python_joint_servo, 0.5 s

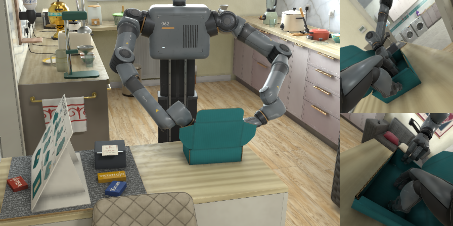R joints 63 22 -96 53 -49 38 100, 519 75 899, 0 -1 -100, -8 100 -1, 44, tips 18 17 124, 26 77 125, 6 78 125, -13 40 67. L joints 18 62 -38 94 121 -52 -84, 478 214 932, 6 -33 -94, -15 93 -34, 9, tips 16 -30 123, 24 -55 123, 6 -56 126, -14 -43 56. Torso joints 827. Base. Camera 2189 -116 1686, -94 3 -34, 3 100 0
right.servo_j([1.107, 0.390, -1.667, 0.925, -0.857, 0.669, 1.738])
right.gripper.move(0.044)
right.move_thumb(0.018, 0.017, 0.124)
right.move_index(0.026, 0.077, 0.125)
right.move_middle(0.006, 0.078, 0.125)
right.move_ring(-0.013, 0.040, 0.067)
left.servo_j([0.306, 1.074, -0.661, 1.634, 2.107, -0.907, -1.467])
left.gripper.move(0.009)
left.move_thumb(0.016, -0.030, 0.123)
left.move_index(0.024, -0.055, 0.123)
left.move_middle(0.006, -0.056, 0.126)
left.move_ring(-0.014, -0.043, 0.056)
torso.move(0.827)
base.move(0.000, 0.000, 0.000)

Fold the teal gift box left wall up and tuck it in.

right.servo_j([1.091, 0.346, -1.682, 0.850, -0.856, 0.679, 1.721])
right.gripper.move(0.048)
right.move_thumb(0.018, 0.016, 0.124)
right.move_index(0.027, 0.085, 0.126)
right.move_middle(0.006, 0.076, 0.126)
left.servo_j([0.377, 1.057, -0.768, 1.616, 1.973, -0.861, -1.366])
left.gripper.move(0.000)
left.move_thumb(0.018, -0.042, 0.120)
left.move_index(0.024, -0.052, 0.122)
left.move_middle(0.006, -0.046, 0.121)
left.move_ring(-0.013, -0.043, 0.056)
torso.move(0.825)
base.move(0.000, 0.000, 0.001)
